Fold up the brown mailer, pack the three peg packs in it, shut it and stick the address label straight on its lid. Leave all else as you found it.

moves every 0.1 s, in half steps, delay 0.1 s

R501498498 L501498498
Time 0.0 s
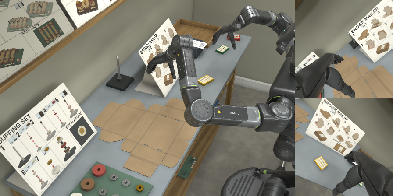C539 R592736650500600500416500554096t515488623i521606624m504606625r487607622l472604602e675720674 L505725572500600500584500446096t515512623i521394624m504394625r487393622l472396602e536718493

B500503500
B500512500
B500524500
B499536500
B499545501
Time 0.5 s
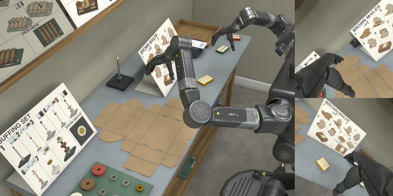C539 R589737645500600499416500554096t515488623i521606624m504606625r487607622l472604602e672720670 L502724568500600499584500446096t515512623i521394624m504394625r487393622l472396602e533718489

B499553501
B499559501
B499562501
B499562501
B498560501
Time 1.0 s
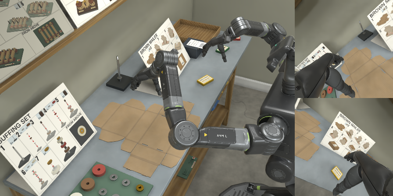C539 R572736617500600500415500553096t515488623i521606624m504606625r487607622l472604602e656720645 L485725540500600500585500447096t515512623i521394624m504394625r487393622l472396602e519718463

B498556500
B499551500
B500543501
B500532501
B500520500
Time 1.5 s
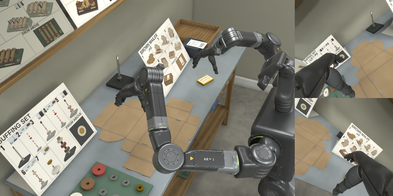C539 R557736593500600500415500553096t515488623i521606624m504606625r487607622l472604602e641720620 L470725515501600500585500447096t515512623i521394624m504394625r487393622l472396602e504718438

B500509500
hold
hold
hold
hold
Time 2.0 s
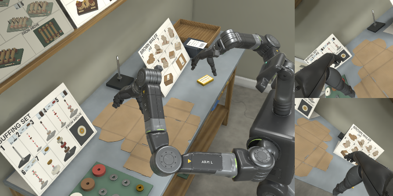C539 R556737591500600500415500553096t515488623i521606624m504606625r487607622l472604602e638720616 L469724513500600500585500447096t515512623i521394624m504394625r487393622l472396602e501718434

hold
hold
hold
hold
Rt504502501i500502499
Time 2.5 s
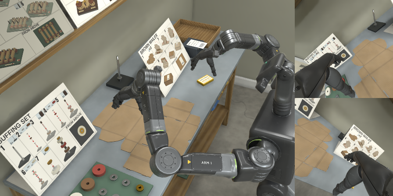C539 R556736590500600500415500553096t515488623i521606624m504606625r487607622l472604602e638720616 L469725513500600500585500447096t515512623i521394624m504394625r487393622l472396602e501718434

Rt531521502i501510496m500507499r500502499
Rt555551491i503526485m500518496r499512496l498504498
Rt553578471i505533477m500531489r497520491l494509493
Rt518587454i505527478m500536480r496532480l490515487
Rt488566461i503517483m501523485r496524483l491515485
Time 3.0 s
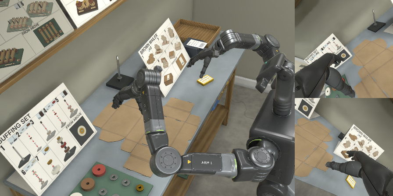C539 R556736590500600500415500553067t578551606i525632609m504633618r485623615l468609599e638720616 L469725513500600500585500447096t515512623i521394624m504394625r487393622l472396602e501718434

Ri501507492m501511490r498513488
Rt490511493i499501499m500505496r499501498l497503496
Rt496497504i494481516m499485512r500494506l498503497
Rt493483511i491448528m499436520r502457521l501483511
Rt484469511i493422522m501401491r505414504l509444511
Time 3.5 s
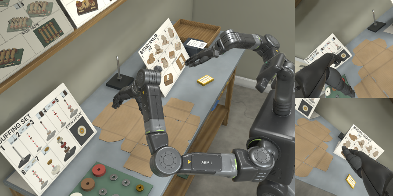C539 R556736590500600500415500553022t559598580i522629611m504640614r483637605l461619590e638720616 L469725513500600500585500447096t515512623i521394624m504394625r487393622l472396602e501718434

Rt472459503i496434508m503418455r507412465l515423484
Rt471461495m503461452r505448448l513443458
Rt481475494r503485464l510478461
Rt491488497i500496499
Rt496497498r500500494l501500495
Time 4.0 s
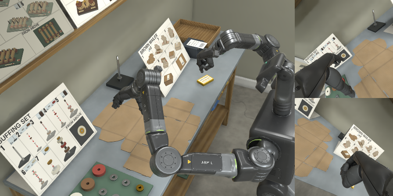C539 R556736590500600500415500553000t525547583i516553626m506544575r490540570l478538563e638720616 L469725513500600500585500447096t515512623i521394624m504394625r487393622l472396602e501718434

Rt497497498i501495499 Lt503498501i500498499
Lt530479502i501490496m500493499r500498499
Lt555449491i503474485m500482496r499488496l498496498
Rt499500499 Lt554422471i505467477m500469489r497480491l494491493
Lt519413454i505473478m500464480r496469480l490485487
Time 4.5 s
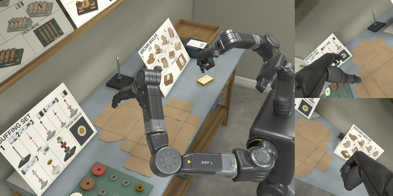C539 R556736590500600500415500553000t522544581i518547624m506544575r490541566l478538560e638720616 L469725513500600500585500447085t561479621i523378616m504380623r487385619l471394601e501718434

Lt488434461i503483483m500477485r496476483l491485485
Li501493492m500488490r498487489
Lt490489494i499499499m500496496l497497496
Lt495503504i494519516m500515512r500504504l498497497
Lt493518511i491552528m500564520r502540520l501517511
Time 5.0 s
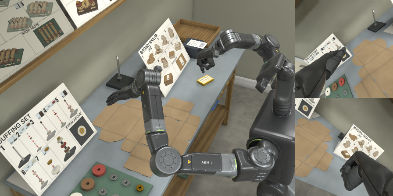C539 R556736590500600500415500553000t521544580i518547624m506544575r490541566l478538560e638720616 L469725513500600500585500447030t561400577i526360601m504350605r483358601l461381590e501718434

Lt483531511i493578523m501598491r505586506l509556511
Lt472541502i496567509m502582455r507591463l515577484
Lt471537494i500538498r505555448l513557458
Li500511498m500508476r502515464l510522461
Lt490510495i500502499m501501497
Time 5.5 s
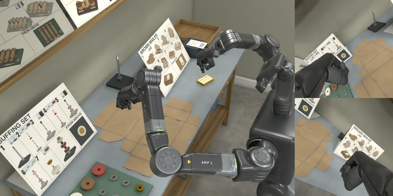C539 R556736590500600500415500553000t521544580i518547624m506544575r490541566l478538560e638720616 L469725513500600500585500447000t529447584i517446626m505456578r490459574l476461570e501718434

Lt497503498m501501497r500500495l501500495
R490510497501498503500 L504514493501502503500t497503499i500505499
R463536497503492508500 L508548484505504507500t498503499i500501500
R442556495505486512500 L510578476508506511500i500502500
R433564494507484513500 L509588473508506511500i500503499
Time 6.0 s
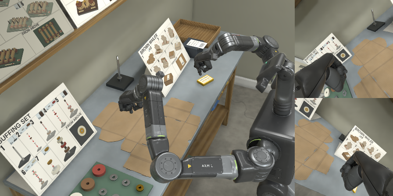C539 R551742590497600501413497550000t521544580i518547624m506544575r490541566l478538560e637722616 L470731511497600502584504445000t521455580i517449625m506457574r490460566l478462560e501721430

R433564494506484514500 L510586472508506511500
R437564496506484514500 L512586472510508512500
R437564496508484515500 L514586473510508512500i500501500e523544431
R437564494508484515500 L513586475508508511500e525536434
R439562495506484514500e477532497 L512580477508506511500
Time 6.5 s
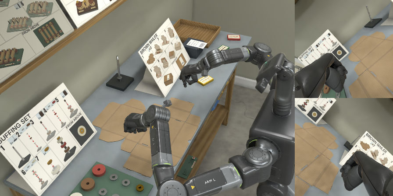C539 R532759590485599505408484536000t521544580i518547624m506544575r490541566l478538560e631732616 L472755504486599510579517441000t521456580i517452625m506457574r490460566l478462560e504736412

R447552497504486513500 L510570480507506508500
R460540499503490511500 L508554484505504507500
R471530499503494508500 L506540488504504505500
R480520499502496505500 L506526492503502504500
hold
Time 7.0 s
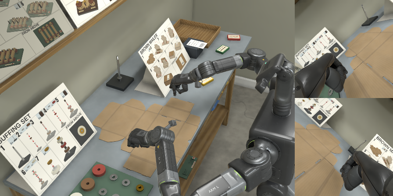C539 R520771589476597507407475526000t521544580i518547624m506544575r490541566l478538560e626739615 L474771500480597516575525439000t521456580i517452625m506457574r490460566l478462560e510742400

L501500498502500501500
hold
hold
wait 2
R503496499 L504496500
L504494500
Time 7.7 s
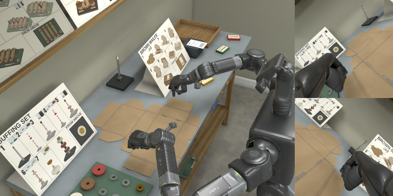C539 R520771589475597507407474526000t521544580i518547624m506544575r490541566l478538560e625740615 L474772500480597517575526439000t521456580i517452625m506457574r490460566l478462560e511743399

hold
hold
hold
R475478483500488500500 L469512516
R448462462500478500500 L439528531
R424468447502474501500 L427544536
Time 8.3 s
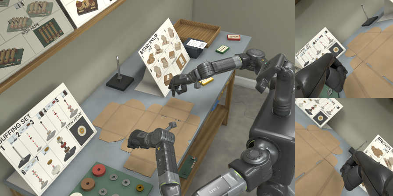C539 R518770588475597506406474523000t521544580i518547624m506544575r490541566l478538560e624739615 L472772501480596517575526439000t521456580i517452625m506457574r490460566l478462560e510743400

R416490440500474500500e419492474 L435548534
R415508438499472502500e420500467 L458552523
R421522440499474502500e424510465 L482552513
R428544444501474503500e429520463 L497546505
R436562453502474501500e442532463 L503534504
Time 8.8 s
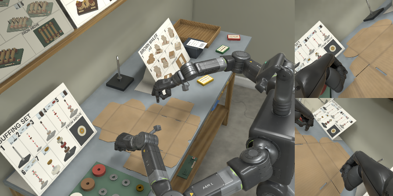C539 R496769572475597499403475500000t521544580i518547624m506544575r490541566l478538560e603738607 L458785509480597517575526439000t521456580i517452625m506457574r490460566l478462560e507749409

R458580469499472502500e465542473 L503516504
R481594485499474502500
R497580501
R502554501
R502526501
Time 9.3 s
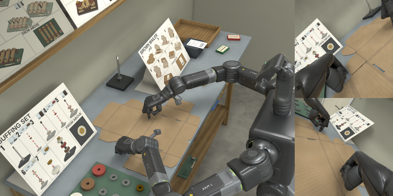C539 R486789565475597495406474479000t521544580i518547624m506544575r490541566l478538560e595748601 L458790509480596517575526439000t521456580i517453624m506457574r490460566l478462560e507752410

Ri499502501
hold
Ri499503501
Ri499504501 L500500500
hold
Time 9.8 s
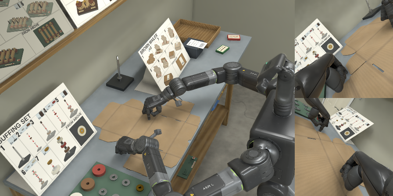C539 R486789565473596494406472480000t521544580i518545624m506544575r490541566l478538560e595749601 L458790509480596517575526439000t521456580i517452625m506457574r490460566l478462560e507752410

L501500503
L503498511
R504526502i499503501 L509498518
Ri499504501 L508496515
Ri499506502
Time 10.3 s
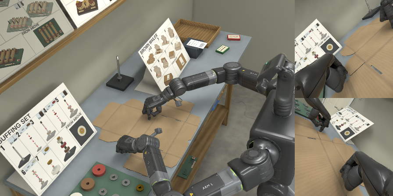C539 R486789565473596494406472480000t521544580i518545623m506544575r490541566l478538560e595749601 L459790511479597516575526439000t521456580i517452625m506457574r490460566l478462560e507752411

L504490509
R506526501500498496500 L505482512
Ri499507502 L507474513
Ri499507502 L508470515
Ri499508502 L510468519
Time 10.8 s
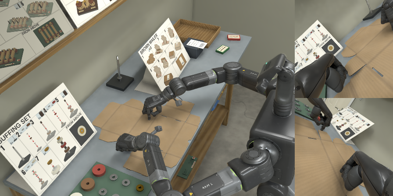C539 R486789565473596494406472479000t521544580i518545624m506544575r490541566l478538560e595749601 L459786511479597516575526439000t521456580i517453624m506457574r490460566l478462560e506751412

L513468523e493484514
L516472526i500499500
Ri498509503 L517476532501504498500
L522476541501516498500
Ri498509503 L529476553501528498500i500497501
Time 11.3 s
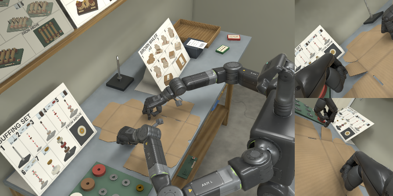C539 R486789565473596494406472479000t521544580i517546624m506544575r490541566l478538560e595749601 L460778515479596516574527439000t521456580i517453624m506457574r490460566l478462560e505748415

Ri498510502 L536484566499536497500i499496502
L540500575497540496500
Ri499508502 L536528578497542496500i500499500
L530550572498542499500i500501500
Ri499506502 L521566554498534499500
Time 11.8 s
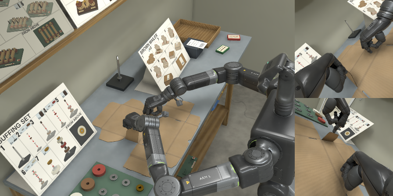C539 R487789565473596493406472479000t521544580i517550624m506544575r490541566l478538560e595749601 L470774533486596523550527417000t521456580i517450625m506457574r490460566l478462560e502746424

L512572533498524499500e500524525
R502528501503502495500i499506502 L509552523i500501500e502516514
Ri499506503 L505540512500504500500
L502520505
L502508501
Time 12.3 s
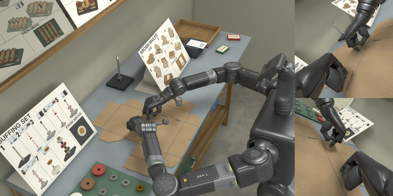C539 R486789565473596494406472479000t521544580i517547624m506544575r490541566l478538560e595749601 L473787539489596524537527411000t521456580i517453624m506457574r490460566l478462560e502751429

R502528501i499506502 L499484493
R504522500i499505502 L493456483498498499500i500499500
R517498493502500492500 L481436467500482500500
R533470484503500490500i499507502 L479434453500468500500
R554460470502500492500i499504501 L498428452498470499500
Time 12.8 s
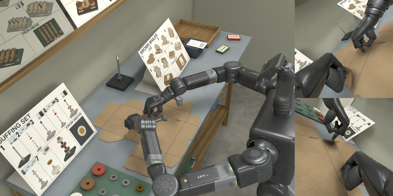C539 R488788564476597494405476479000t521544580i517551625m506544575r490541566l478538560e595748602 L470779534488597523545526414000t521456580i518454624m506457574r490460566l478462560e502748427

R575468460501500494500i500499500 L524422454497480496500i500498501
R588486456501500494500i501496499e535486523 L548444444496486495500
R586492457502500492500 L559474429495488497500e514478442
R586498457502500492500 L562492420493488496500e520482431
R584500456502500492500 L562500415494488495500
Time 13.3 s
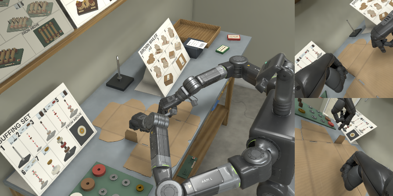C539 R508782554481598496404481479000t521544580i517548625m506544575r490541566l478538560e603744607 L479765518486597518559523423000t521456580i518452624m506457574r490460566l478462560e503742415

R584504456500500491500 L563508418494488495500
R583504458500500491500 L563514418494488495500
R577520461502500492500 L562526420494488495500
R562534467502500492500 L559538422494488495500
R537542481 L552554430494488495500
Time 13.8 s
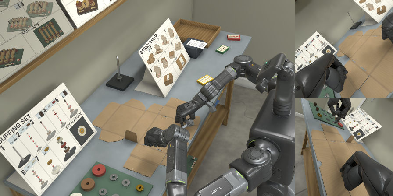C539 R529786543488599498403487479000t521544580i517548625m506544575r490541566l478538560e610745610 L495769497488599512569517429000t521456580i518452625m506457574r490460566l478462560e512739397

R514538494 L545566440494488495500
R504528500 L531568462496490495500
L518566482496492495500
L506556497497494496500
L503540504496494498500
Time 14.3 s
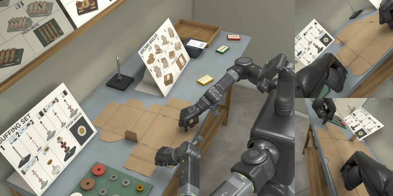C539 R531789541487599498403487479000t521544580i517547624m506544575r490541566l478538560e611748610 L504786485491599508576512435000t521456580i518452625m506457574r490460566l478462560e520741386

L500520504
Ri499502501
L499502502i499499500
hold
Ri499503501 L500502504
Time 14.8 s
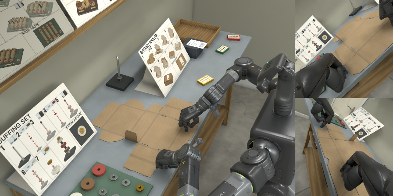C539 R531789541487599497403487479000t521544580i517547624m506544575r490541566l478538560e611748610 L504789486491599507577511437000t521456580i517453624m506457574r490460566l478462560e519744388

L503500511i499498501e490498511
Ri499504501 L509496518
L507496517i499497501
L503496511
Ri499503501 L504490509
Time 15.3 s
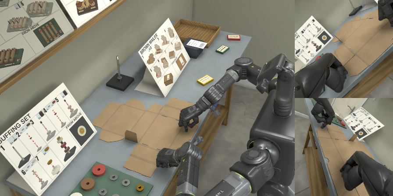C539 R531789541487599498403487479000t521544580i518546624m506544575r490541566l478538560e611748610 L504789487491599506577510437000t521456580i517453624m506457574r490460566l478462560e517744390

L506482510i499497501
Ri499504501 L505474512
Ri499505502 L506470514i499497501
L508470520
L510470523
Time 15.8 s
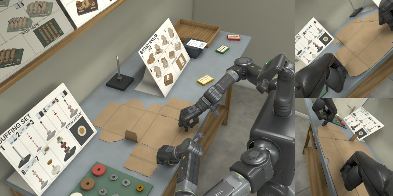C539 R531789541487599498403487479000t521544580i517546624m506544575r490541566l478538560e611748610 L505784488491599506577510438000t521456580i517453624m506457574r490460566l478462560e516743391

Ri499506502 L513474527i499496501
L516476531501504498500
Ri499506502 L522476541502516496500i499494502
Ri499506502 L527474552502528496500i499495502
L536484566502536496500i499494502
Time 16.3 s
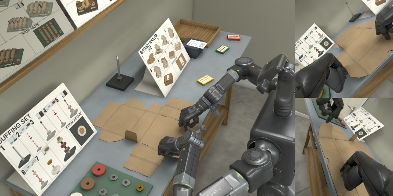C539 R531789541487599498403487479000t521544580i517547624m506544575r490541566l478538560e611748610 L507775493491599507574512433000t521456580i518455624m506457574r490460566l478462560e512742397

L540498575499540497500i499493502
Ri499506501 L541526578497544496500e475514557
Ri499505501 L535550572496544498500i499493502
L524568553496534498500i498492502
L514574534498524499500i498493502
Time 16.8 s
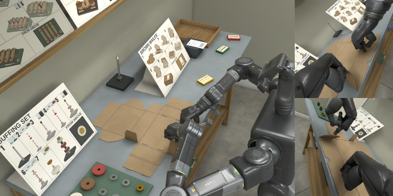C539 R532789541487599497403487478000t521544580i517549625m506544575r490541566l478538560e611748610 L517777512495599509545510411000t521456580i517451625m506457574r490460566l478462560e506743410

L509552523i499495501
Ri499506501 L507538513
L503520506i500499500
L503510499i499499501
L499488493497502496500
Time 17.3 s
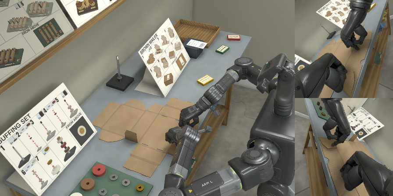C539 R531789541487599498403487479000t521544580i517547624m506544575r490541566l478538560e611748610 L518786516494599511539512409000t521456580i517449625m506457574r490460566l478462560e506750414

R500522500 L495460484497498496500i499500500
R488494501499494497500i499506501e495486502 L483438468500482500500i500501500
R472466501498490504500e488474498 L477434454500468500500i500501500
R442458499497488510500e476476494 L470428457502470501500i500502499
R420472497496488512500i500501500 L466426466503480504500
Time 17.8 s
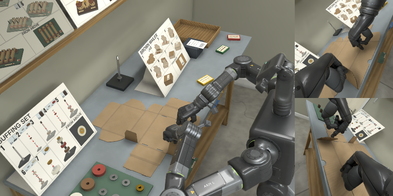C539 R527785541486599496404486474000t521544580i517548625m506544575r490541566l478538560e610746610 L514774508495599510552511415000t521456580i517450625m506457574r490460566l478462560e506744409

R407490497496488512500 L450448462504486505500i500501500
R409502498496488512500i500501500 L430474452504488505500
R420520497499488511500i500501500 L423494444504488505500
R436534498499490511500i500501500 L421500443504488505500e541488438
R462542500498494508500i500501500 L420506445504488505500e540488444
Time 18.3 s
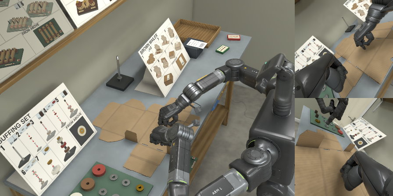C539 R504786540478597491410477464000t521544580i518546624m506544575r490541566l478538560e598746604 L498766496490599513562516423000t521456580i517452624m506457574r490460566l478462560e512739396

R488540501i500501500 L424512447504488505500
R503526504i500501500 L427526446504486505500
Ri499506502 L429540450504486505500
Ri499506502 L433558456504488505500
Ri498507502 L444568464504488505500
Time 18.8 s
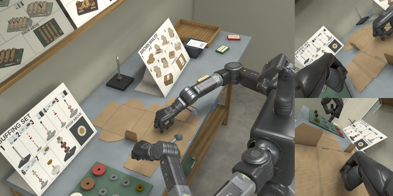C539 R501789540474596490411472463000t521543580i518545623m506544575r490541566l478538560e597750602 L478772482484598515569522431000t521456580i517452625m506457574r490460566l478462560e522737383

L464570479503488504500
R503526504 L484564492503490504500
Ri498508502 L495552502503494504500
L500536504502496501500
Ri498509503 L500518504502496501500
